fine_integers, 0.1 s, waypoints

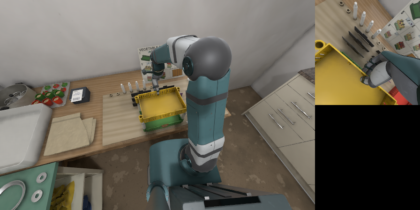R 467 140 202, -62 -13 -77, 76 16 -64, 12, tips 15 32 124, 24 59 125, 6 61 125. Base. Head -4 58. Camera 9 169 766, 53 -3 -84, -6 -100 0
46672,14027,20161,-16497,-20300,7307,1239,1522,3247,12378,2440,5900,12521,646,6072,12503,0,0,0,-636,10059

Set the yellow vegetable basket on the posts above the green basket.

46659,13827,18761,-16478,-20344,7294,79,1646,4383,12023,2362,5466,12391,586,5221,12142,92,0,3,-636,10059
